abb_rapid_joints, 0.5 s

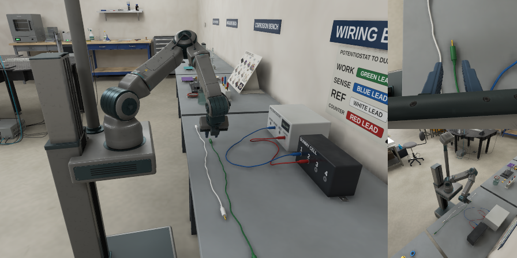R joints -36 58 -71 132 -97 -94 -170, 422 11 909, 9 62 -78, 99 -14 0, 30. Torso joints 530. Base. Camera 140 -969 1375, 19 90 -40, 98 -21 -1
MoveAbsJ [-36.4,58.2,-71.4,132.4,-96.9,-94.3,-170.5], vmax, fine, tool0;
g_MoveTo 30.0;
Set_torso [529.7];
Set_base [0.0,0.0,0.0];

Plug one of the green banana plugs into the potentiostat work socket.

MoveAbsJ [-38.4,59.8,-67.9,131.9,-93.5,-92.2,-169.5], vmax, fine, tool0;
Set_base [0.2,0.0,0.0];
